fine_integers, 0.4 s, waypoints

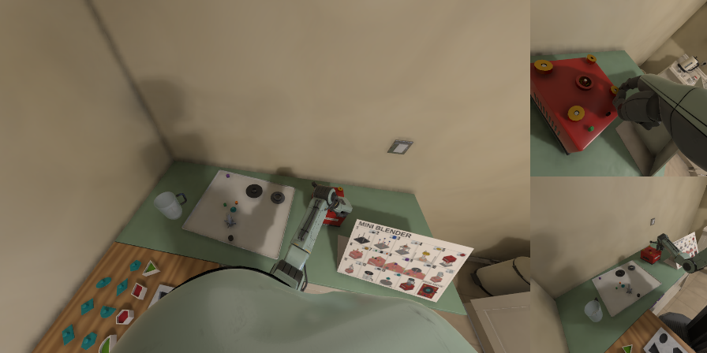R 323 -561 142, 0 1 -100, -28 -96 -1, 0, tips 42 93 114, 37 135 144, 7 48 77, -13 45 71. Base. Head -29 49. Camera 97 -40 952, 57 -31 -76, -48 -88 0
32290,-56135,14178,-31044,4464,-23,0,4171,9314,11367,3721,13455,14384,687,4838,7739,-1310,4514,7090,0,0,0,-4992,8607

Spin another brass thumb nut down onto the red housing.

35716,-54966,14119,-31066,4483,-10,0,4171,9315,11359,3663,13213,14482,689,4841,7702,-1319,4546,7075,1,0,4,-4989,8607
